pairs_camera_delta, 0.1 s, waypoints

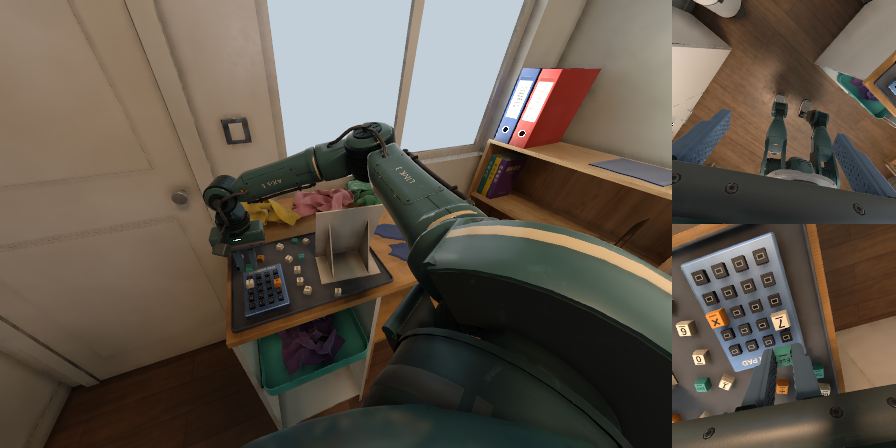R -225 107 576, 0 81 59, -96 17 -23, 18. L -375 117 112, 0 81 59, 67 -44 60, 110. Base. Head -48 36. Camera 495, 0 -81 -59

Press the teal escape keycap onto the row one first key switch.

R: position x=-1 y=+10 z=-5 rotation rx=+0.0 ry=-2.8 rz=-2.1 grip=-2 | L: position x=+0 y=+0 z=+0 | base forward=+0 left=+0 turn_left=+0.0 | head pan=+0.6 tilt=+0.1
